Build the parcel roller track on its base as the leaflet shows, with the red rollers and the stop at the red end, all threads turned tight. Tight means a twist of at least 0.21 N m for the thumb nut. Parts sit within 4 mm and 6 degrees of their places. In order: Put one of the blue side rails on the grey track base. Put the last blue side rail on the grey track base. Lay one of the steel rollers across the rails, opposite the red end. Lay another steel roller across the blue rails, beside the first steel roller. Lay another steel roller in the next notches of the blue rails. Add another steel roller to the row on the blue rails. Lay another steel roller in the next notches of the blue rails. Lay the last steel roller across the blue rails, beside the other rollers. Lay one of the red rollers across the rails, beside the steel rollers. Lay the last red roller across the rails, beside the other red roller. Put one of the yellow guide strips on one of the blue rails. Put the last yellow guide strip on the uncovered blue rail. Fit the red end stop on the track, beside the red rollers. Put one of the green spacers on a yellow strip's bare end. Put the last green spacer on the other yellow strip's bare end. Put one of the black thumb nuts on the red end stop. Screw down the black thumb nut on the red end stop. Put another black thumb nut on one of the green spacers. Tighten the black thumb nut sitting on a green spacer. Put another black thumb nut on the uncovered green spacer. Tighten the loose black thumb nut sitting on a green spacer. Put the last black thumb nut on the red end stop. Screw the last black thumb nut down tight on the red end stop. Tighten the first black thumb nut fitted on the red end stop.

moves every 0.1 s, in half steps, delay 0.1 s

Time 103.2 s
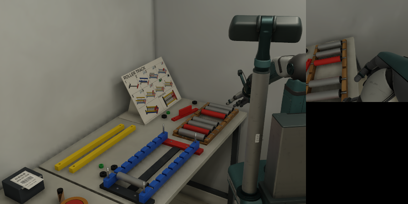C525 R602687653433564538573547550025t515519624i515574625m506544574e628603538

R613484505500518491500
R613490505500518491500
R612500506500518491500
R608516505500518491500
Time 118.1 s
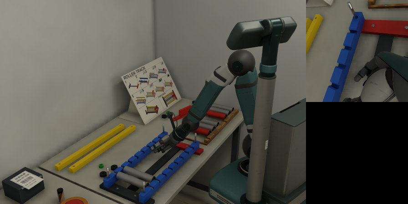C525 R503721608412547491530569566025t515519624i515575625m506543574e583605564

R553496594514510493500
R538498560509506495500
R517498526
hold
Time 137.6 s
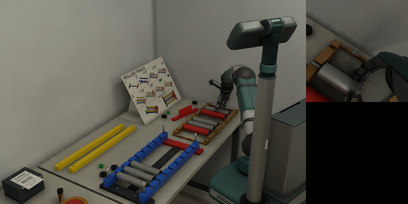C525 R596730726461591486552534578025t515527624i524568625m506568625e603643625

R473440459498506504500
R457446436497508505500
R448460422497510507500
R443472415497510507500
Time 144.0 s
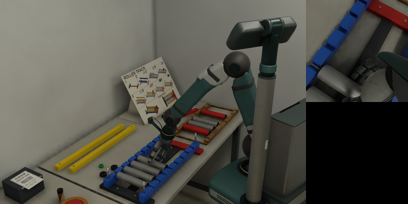C525 R500724588442573464541565564041t516519624i524574625m506575625e578606562

R541474559504502500500
R550484572506504501500
R557490580506506501500
R562494585507506499500
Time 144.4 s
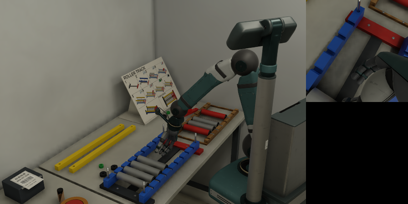C525 R509719601441574468542563565041t516519624i524574625m506574625e585604562

R563498587507506499500
R562498589507508499500
R564498590509508500500
R565498592510506498500
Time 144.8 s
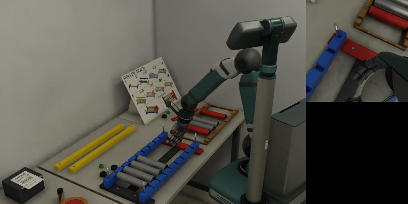C525 R522719619440576475546559566041t516519624i524574625m506574625e589604564

R566498593508506497500
R567498592508506497500
R567498592509504495500
R567498592509504495500
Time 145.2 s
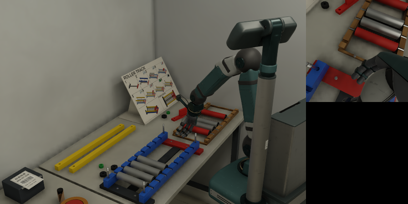C525 R535718639441578482550554568041t516519624i524574625m506574625e590605569

R567500592509502495500
R566498591509502495500
R566498591507500494500
R566500591508498493500
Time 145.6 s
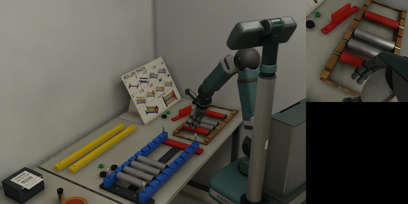C525 R549718658443582488553548570041t516519624i524574625m506574625e591606577

R566500591508498493500
R566500591508498493500
R565500588508496493500
R560504584508494493500
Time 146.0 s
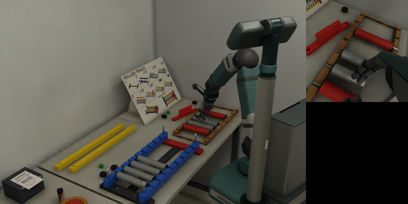C525 R563718677448585490554541573041t516519624i524574625m506574625e593610587

R557510580508494493500
R548518567505496494500
R536526546504496495500
R521522525
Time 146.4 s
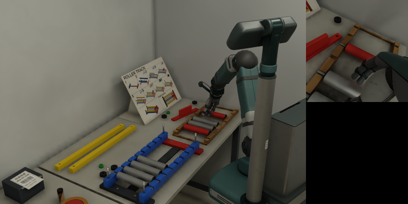C525 R574721693453588492553535577041t516519624i524574625m506574625e595616598

hold
R504502502
hold
hold
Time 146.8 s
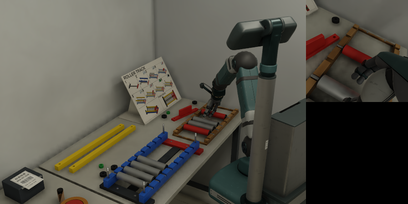C525 R576723695454588493553534578041t516519624i524574625m506574625e596618602

R498516495
R494534488
R493540488
R494534488
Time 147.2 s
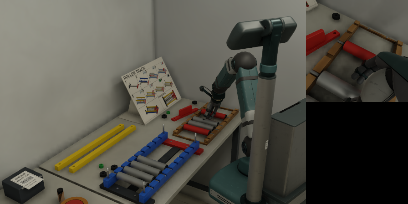C525 R575728693454588492553534578041t516519624i524574625m506574625e596619603

R496518494
R499506497
hold
R500500500
Rt500505500i500495500m500495500
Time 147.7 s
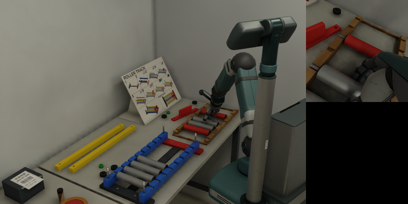C525 R574731692454588492553534578041t516519624i524574625m506574625e595620604

hold
Ri500495500
Rt499504500i500495500m500495500
Rt499504500i500495500
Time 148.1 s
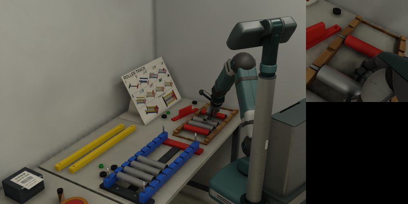C525 R574731692454588492553534578031t516523624i524569626m506570625e595620604

Ri500499500m500495500
Rt501506499i499497499m500498499
Rt502518495i499492497m500493497
Rt503529490i498486495m500488494
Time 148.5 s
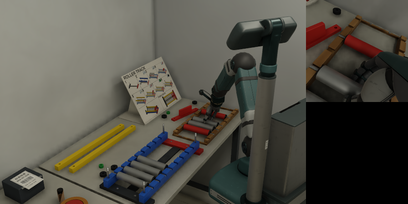C525 R574731692454588492553534578028t515524625i524567625m506567625e595620604

Rt503530489i498485495m499487494
R500496500t503530489i498484495m499486494
R500476500
R496452494
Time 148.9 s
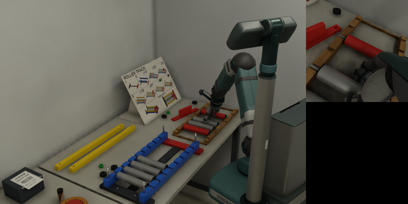C525 R574731692454588492553534578025t515526624i524567625m506567625e595620604

R481438471498502504500
R462438444497506507500
R449448425496506509500
R442460417494506508500
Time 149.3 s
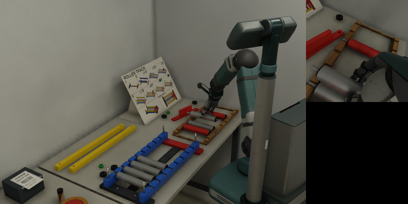C525 R568718684450587493554537576025t515527624i524567625m506567625e595613594

R437470413491506509500
R435474412491504509500
R434476409494504508500
R434478409492502507500
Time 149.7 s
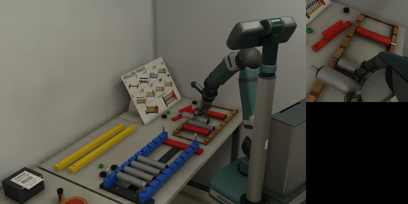C525 R555712665445583491554544572025t515527624i524567625m506567625e594607579

R434478409492502507500
R432476410492500507500
R431476408490498506500
R432478410490498506500
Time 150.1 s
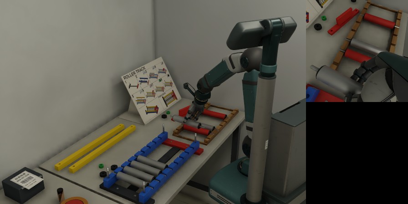C525 R541707646440579487552551569025t515527624i524567625m506567625e595604566

R433478408491496505500
R431476408491496505500
R429476407489494504500
R431480408490494502500
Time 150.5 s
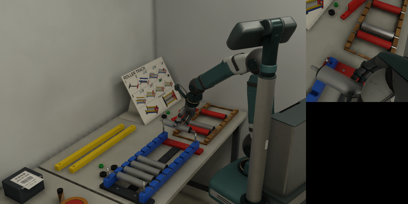C525 R528702627437576481548557566025t515527624i524567625m506567625e598602557

R432488410492494503500
R435498414492494503500
R440516421493494501500
R447536429493494501500
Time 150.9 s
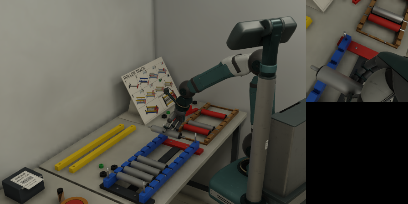C525 R514700608437573473545562565025t515527624i524567625m506567625e599602555

R460554444
R471564462497498501500
R484562477
R493554488
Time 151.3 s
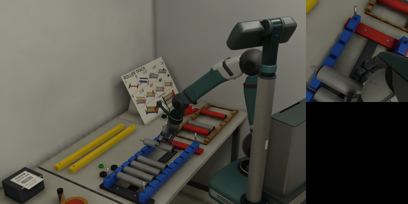C525 R507712598438572469543564564025t515527624i524567625m506567625e592603558

R498532495500500500500
hold
hold
hold
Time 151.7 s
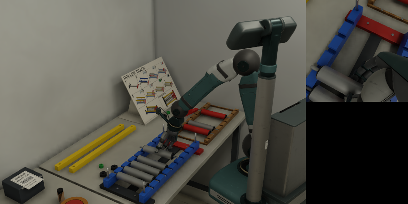C525 R506718597438572469543565563025t515527624i524567625m506567625e587604561

R497502501499502502500
R497506501501504503500
R498510499
R500510500
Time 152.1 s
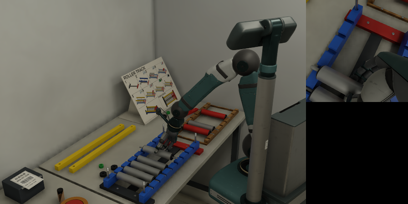C525 R506719597436571470543565563025t515527624i524567625m506567625e586604561

R503510499
R505510498
R503512499
R499514502
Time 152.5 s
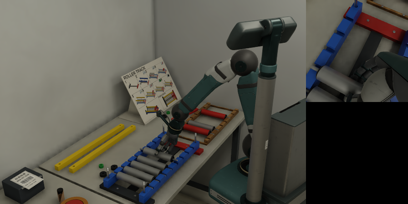C525 R506722597436571470543565563025t515527624i524567625m506567625e585604562

R499516502
R500516500
R500512500
R500506500
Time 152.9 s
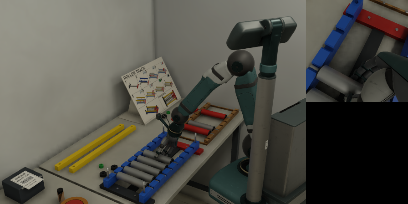C525 R506725597436571470543565563025t515527624i524567625m506567625e582605563

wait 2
R500500500t502523493i499488497m500489496
Rt501508498i500496499m500496499
R500500500500500500500t500499500i500501500m500501500
Rt500497500i500503500m500503500
Rt500496500i500505500m500505500
